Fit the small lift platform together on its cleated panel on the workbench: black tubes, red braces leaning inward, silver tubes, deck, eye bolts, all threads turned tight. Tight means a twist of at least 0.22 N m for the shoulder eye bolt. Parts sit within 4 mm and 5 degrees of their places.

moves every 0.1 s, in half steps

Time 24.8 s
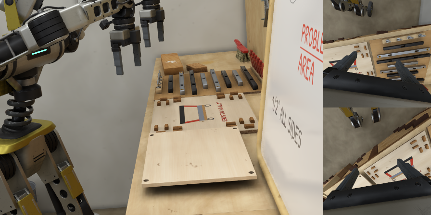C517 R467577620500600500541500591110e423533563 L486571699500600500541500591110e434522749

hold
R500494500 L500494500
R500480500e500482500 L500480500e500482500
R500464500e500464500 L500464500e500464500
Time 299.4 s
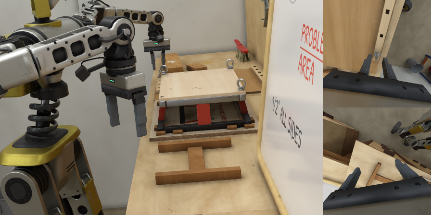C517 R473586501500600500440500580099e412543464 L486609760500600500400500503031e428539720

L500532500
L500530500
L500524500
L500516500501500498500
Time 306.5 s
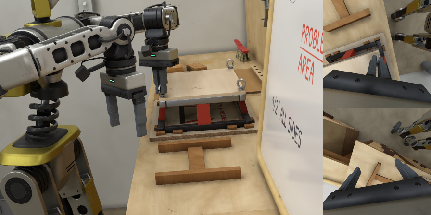C517 R473586501500600500440500580099e412543464 L491591595500600500416500554007e499544666

L500502500500550500500
L500502500500600500500
L500502500500618500500
L500502500500620500500e500504500
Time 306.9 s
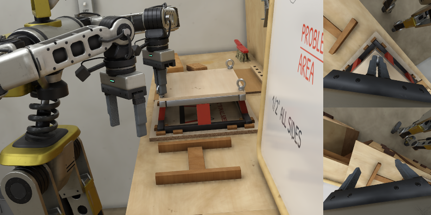C517 R473586501500600500440500580099e412543464 L491591595500600500459500591007e499545666

L501502498500622500500
L501502498500622500500
L500502500500622500500
L500502500500622500500e501504498
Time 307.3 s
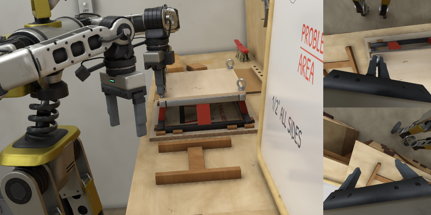C517 R473586501500600500440500580099e412543464 L491591594500600500546500589007e499547665

L500502500500622500500
L500502500500620500500
L498502499500620500500
L498502499500620500500e501500498
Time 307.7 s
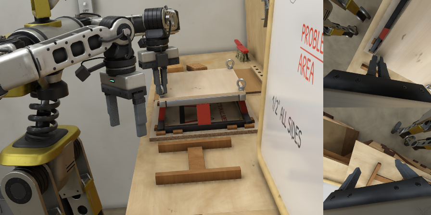C517 R473586501500600500440500580099e412543464 L491591594500600500598500520007e499548665

L498502499500620500500
L500502500500620500500
L500502500500620500500
L500502500500620500500
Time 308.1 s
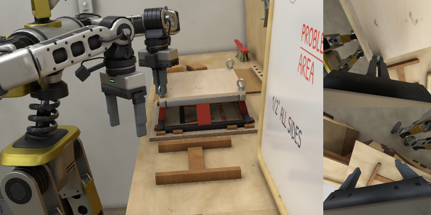C517 R473586501500600500440500580099e412543464 L491591594500600500577500436007e499548665

L500502500501620498500e500498500
L500502500501622498500
L500502500500620500500
L500502500500620500500
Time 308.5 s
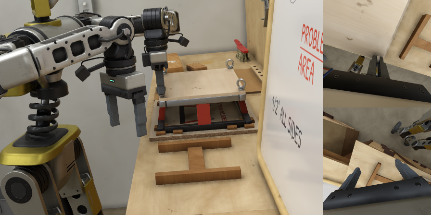C517 R473586501500600500440500580099e412543464 L490591595500600500498500400007e499549665

L500502500500620500500
L500502500500620500500
L500502500500620500500
L500502500500614500500
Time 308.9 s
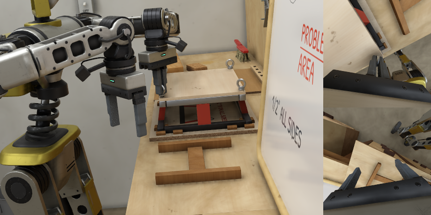C517 R473586501500600500440500580099e412543464 L490591595500600500420500439007e499550665

L500502500500586500500e500498506
L500502500500554500536
L500502500500526500500
hold
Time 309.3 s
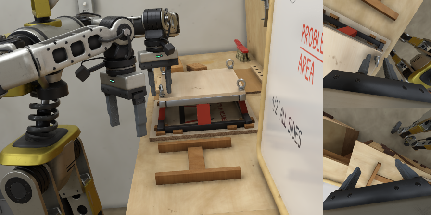C517 R473586501500600500440500580099e412543464 L490592595500600500402500481043e499550665

hold
L500500500500490500500
L500500500500450500500
L500500500500406500500
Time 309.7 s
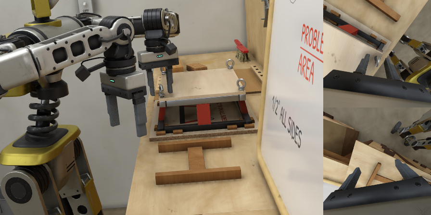C517 R473586501500600500440500580099e412543464 L491592595500600500406500466043e499550665

L500498500500384500500
L500498500500380500500e500492500
L501500498500380500500
L500500500500380500500
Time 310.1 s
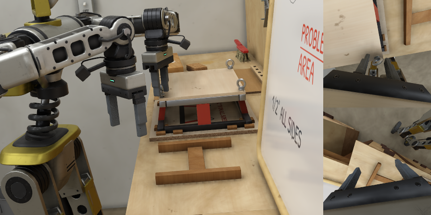C517 R473586501500600500440500580099e412543464 L491592595500600500466500406043e499549665

L498500499500380500500
L500500500500380500500e501490498
L501500498500380500500
L501498498500380500500
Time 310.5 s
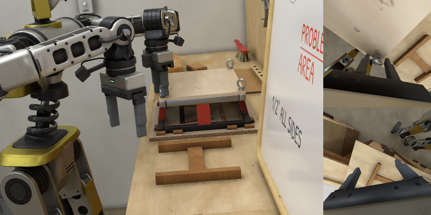C517 R473586501500600500440500580099e412544464 L491592594500600500553500415043e499548665

L500498500500382500500
L500500500500382500500
L500500500500380500500
L500500500500380500500
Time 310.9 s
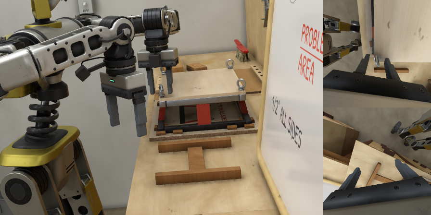C517 R473586501500600500440500580099e412544464 L491591594500600500599500487043e499548665

L500500500500380500500e500492506
L502500501500380500500
L502500501500380500500
L500500500500380500500
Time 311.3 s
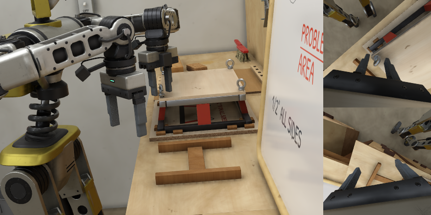C517 R473586501500600500440500580099e412543464 L491591594500600500572500570043e499546665

L500498500500380500500
L499500502500380500500e499490504
L499500502498380499500
L500500500498380499500
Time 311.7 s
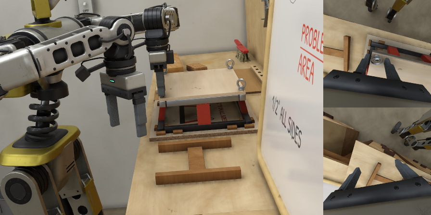C517 R473586501500600500440500580099e412544464 L491591595500600500490500600043e499545666

L500498500500380500500
L500500500500386500500
L500500500500416500500
L500500500500448500500
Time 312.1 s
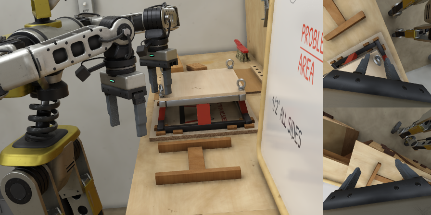C517 R473586501500600500440500580099e412543464 L491591595500600500423500563043e499544666

L500500500500474500500
hold
hold
L500500500500502500492
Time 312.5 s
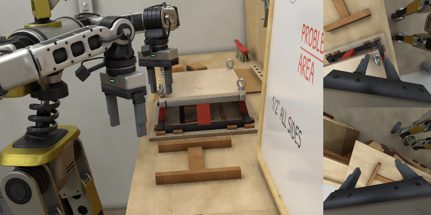C517 R473586501500600500440500580099e412543464 L491591595500600500416500554043e499544666

L501500498500502500460
L501500498500500500465
hold
hold
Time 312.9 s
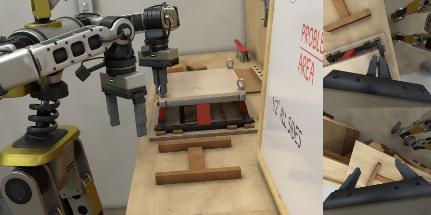C517 R473586501500600500440500580099e412543464 L491591595500600500416500554007e499544666

L498500499500508500500e499490502
L498500499500550500500
L500500500500596500500
L500500500500616500500
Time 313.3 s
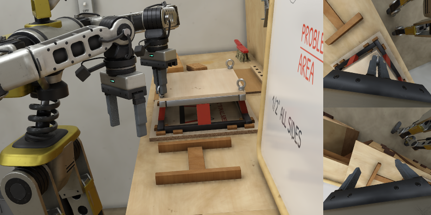C517 R473586501500600500440500580099e412544464 L491591594500600500441500581007e499544666

L500500500500618500500
L500500500500620500500
L500500500500620500500
L500500500500620500500e500502500
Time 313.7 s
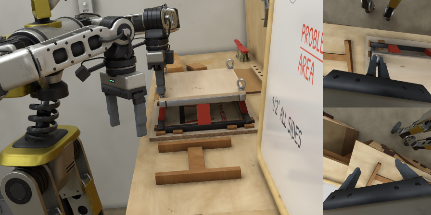C517 R473586501500600500440500580099e412544464 L491591594500600500525500597007e499546666

L500500500500620500500
L500500500500620500500
L500500500500620500500
L500500500500620500500
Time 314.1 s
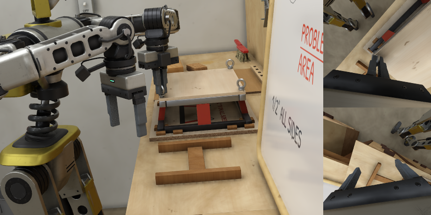C517 R473586501500600500440500580099e412543464 L491591594500600500591500541007e499547665

L500500500500620500500e501498498
L500500500500620500500
L500500500500620500500
L500500500500620500500
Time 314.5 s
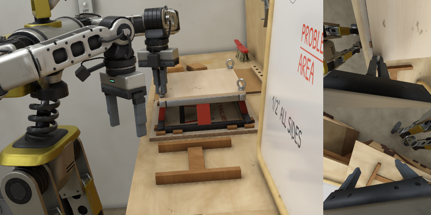C517 R473586501500600500440500580099e412543464 L491591594500600500589500454007e499548665

L500500500500620500500
L500500500500620500500
L500500500500620500500e500496500
L500500500498620499500
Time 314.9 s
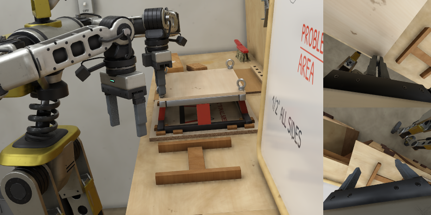C517 R473586501500600500440500580099e412543464 L491591594500600500520500402007e499549665

L500500500498620499500
L500500500500620500500
L500500500500620500500
L500500500500620500500
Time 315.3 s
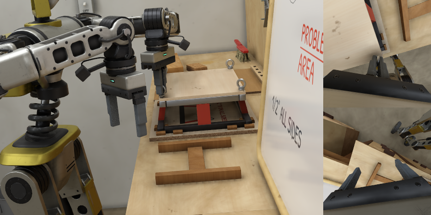C517 R473586501500600500440500580099e412543464 L491591595500600500436500423007e499550665

L500500500500614500500
L500500500500586500500
L500500500500554500536
L500500500500526500500
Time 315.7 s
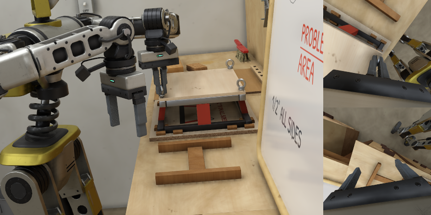C517 R473586501500600500440500580099e412543464 L491591595500600500403500478008e499551665

hold
hold
L500500500500490500500e500492500
L500500500500450500500e500492500
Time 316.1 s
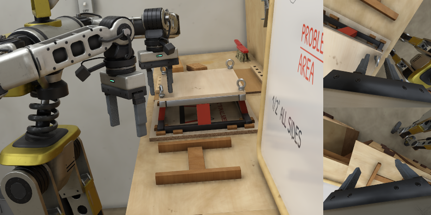C517 R473586501500600500440500580099e412543464 L491591594500600500402500479043e499550665

L500500500500406500500
L500500500500384500500
L500500500500380500500
L500500500500380500500e500494500
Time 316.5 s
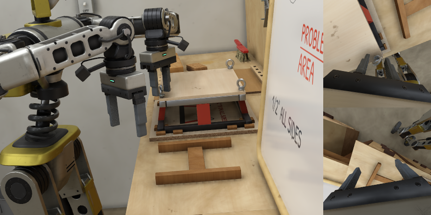C517 R473586501500600500440500580099e412543464 L491591594500600500437500422043e499550665

L500500500500380500500
L500500500500380500500
L500500500500380500500
L500500500500380500500e499492502
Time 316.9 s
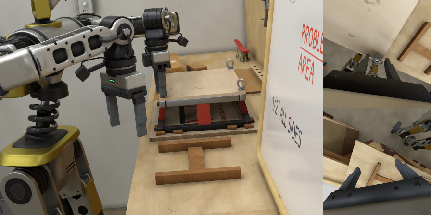C517 R473586501500600500440500580099e412544464 L491591594500600500532500405043e499549665

L500500500500380500500
L500500500500382500500
L500500500500382500500
L500500500500380500500
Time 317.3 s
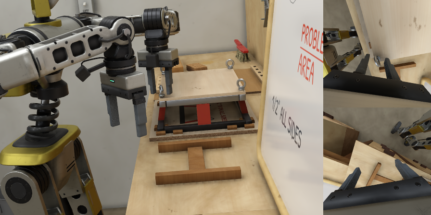C517 R473586501500600500440500580099e412543464 L491591595500600500594500465043e499548665

L500500500500380500500e501490498
L500500500500380500500
L500498500500380500500
L500500500499380502500
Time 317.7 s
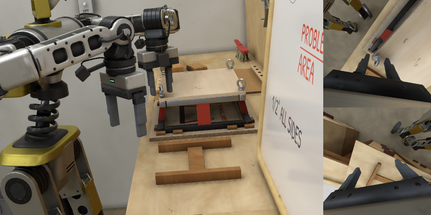C517 R473586501500600500440500580099e412543464 L491591594501600500586500552043e499547665

L500500500499380502500
L500500500500380500500e499488502
L500500500500380500500
L500500500500380500500
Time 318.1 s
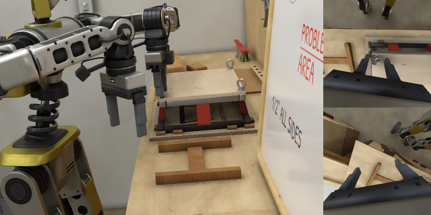C517 R473586501500600500440500580099e412544464 L491591594500600500513500599043e499545666

L500500500500380500500
L500500500500380500500
L500500500500386500500
L500500500500414500500
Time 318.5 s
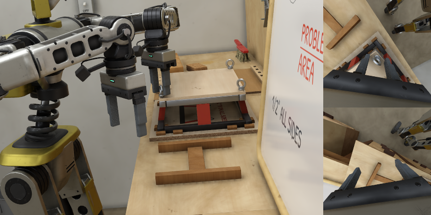C517 R473586501500600500440500580099e412543464 L491591594500600500439500579043e499545666

L500500500500448500500
L500500500500476500500
hold
hold
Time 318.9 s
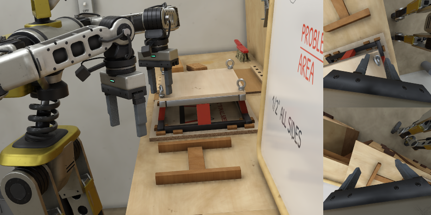C517 R473586501500600500440500580099e412543464 L491591594500600500416500554043e499545666

L500500500500500500492
hold
hold
hold
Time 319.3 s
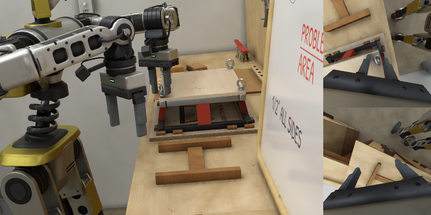C517 R473586501500600500440500580099e412543464 L491591594500600500416500554035e499545666

L500500500500502500465
hold
hold
hold
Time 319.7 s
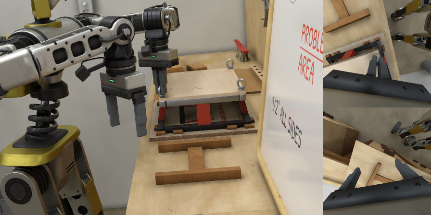C517 R473586501500600500440500580099e412543464 L491591594500600500416500555007e499545666

L500500500500508500500
L500500500500548500500e500498500
L500500500500594500500
L500500500500616500500
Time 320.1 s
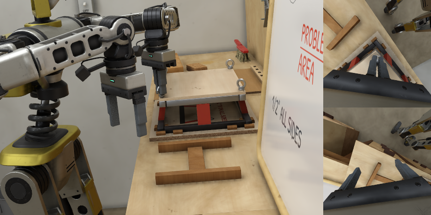C517 R473586501500600500440500580099e412543464 L491591594500600500450500587007e499545666

L500502500500620500500
L500502500500620500500e499498502
L500502500500620500500
L501502498500620500500
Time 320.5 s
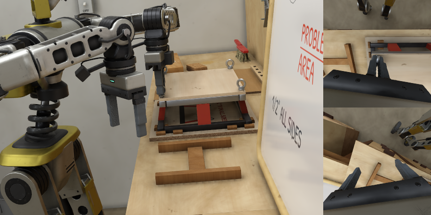C517 R473586501500600500440500580099e412544464 L490591595500600500536500593007e499545666

L503502499500620500500
L501502498500620500500
L500502500500620500500
L500500500500620500500
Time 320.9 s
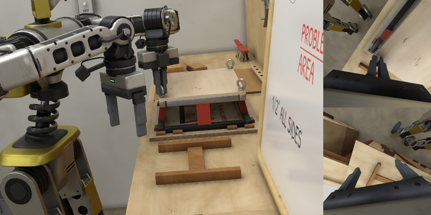C517 R473586501500600500440500580099e412544464 L491592595500600500595500530007e499547666

L500500500500620500500e500500500
L500500500500620500500
L500500500500620500500
L500500500500620500500
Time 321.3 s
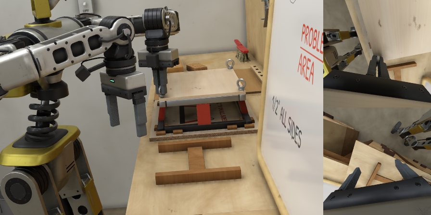C517 R473586501500600500440500580099e412543464 L491592595500600500589500454007e499548665

L500500500501620498500e501500498
L500500500501620498500
L500500500500620500500
L500502500500620500500
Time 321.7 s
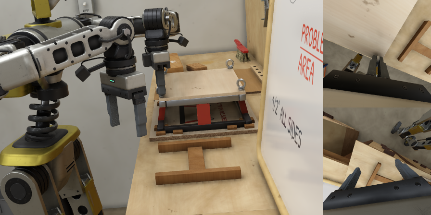C517 R473586501500600500440500580099e412543464 L491592594500600500508500400007e499549665

L500502500500620500500
L500502500500620500500e500498500
L500502500500620500500
L500502500498620499500
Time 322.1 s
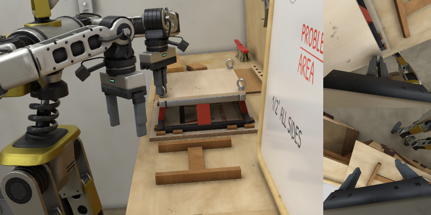C517 R473586501500600500440500580099e412543464 L491592594500600500427500431007e499549665

L500502500498614499500
L500500500500586500500
L500500500500552500536
L500500500500524500500
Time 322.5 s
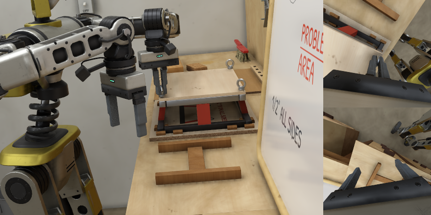C517 R473586501500600500440500580099e412543464 L491592594500600500402500479024e499550665

hold
hold
L500500500500492500500
L500500500500452500500
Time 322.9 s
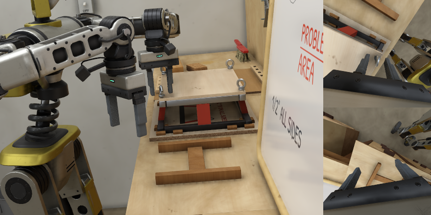C517 R473586501500600500440500580099e412543464 L491592594500600500403500474043e499550665

L500500500500406500500e500494500
L500500500500384500500
L502500501500380500500
L502500501500380500500
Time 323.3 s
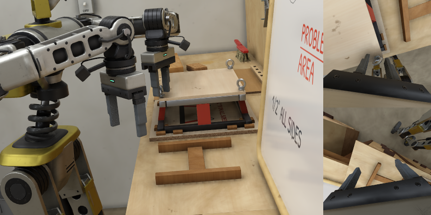C517 R473586501500600500440500580099e412544464 L491592595500600500456500410043e499550665

L500500500500380500500
L500500500500382500500e499488502
L500500500500382500500
L500500500500380500500
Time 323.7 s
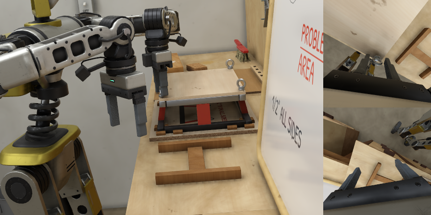C517 R473586501500600500440500580099e412543464 L491592595500600499542500409043e499548666

L498502499500386500500
L500500500500414500500
L500500500500448500500
L500500500502476501500
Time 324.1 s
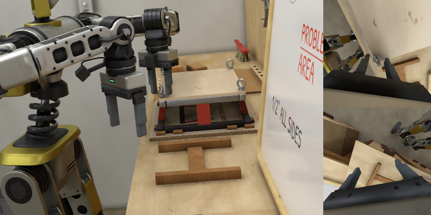C517 R473586501500600500440500580099e412543464 L491592595500600499583500445043e499548666

hold
L500500500500500500500
hold
L500500500500500500492
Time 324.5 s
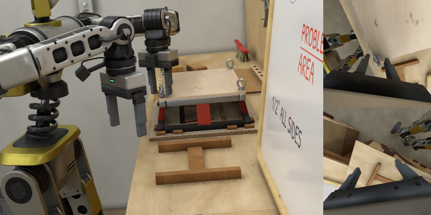C517 R473586501500600500440500580099e412543464 L491592595500600500584500445042e499548665

hold
L501500498500500500466
hold
hold
